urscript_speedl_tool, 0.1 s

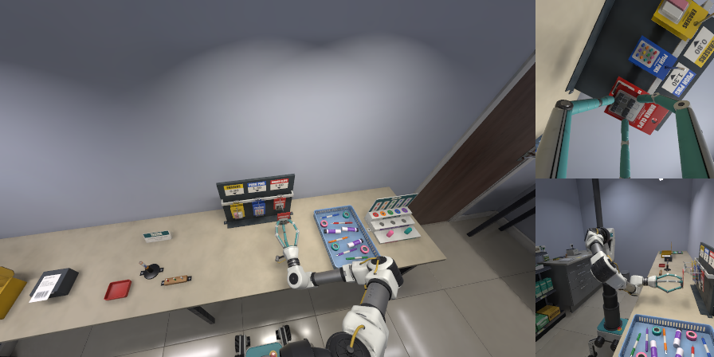R 85 944 562, -16 -4 99, 0 -100 -4, 50, tips 0 -30 199, 29 16 199, -27 16 199. Base. Camera 1101, 0 72 69, 100 0 0

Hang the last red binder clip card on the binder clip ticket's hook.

speedl(in_tool([0.000, 0.007, 0.065, -0.09, -0.09, 0.08]), a=5)
rq_move(203)
set_thumb([0.000, 0.000, 0.000])
set_index([0.000, 0.000, 0.000])
set_middle([0.000, 0.000, 0.000])
set_base([0.000, 0.000, 0.00])
